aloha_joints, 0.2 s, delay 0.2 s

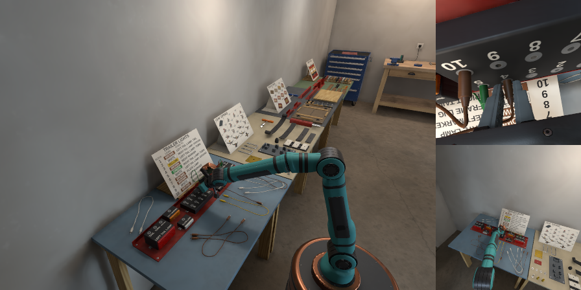R joints 18 12 101 -30 24 40, 854 -299 878, 60 -40 -69, 57 82 1, 15. Base. Camera 760 895 1859, -3 -87 -49, -100 4 -1
[0.306, 0.209, 1.769, -0.522, 0.425, 0.693, 0.14, 0.000, 0.000, 0.000]

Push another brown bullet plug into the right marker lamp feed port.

[0.305, 0.200, 1.769, -0.512, 0.435, 0.683, 0.23, 0.000, 0.000, 0.000]
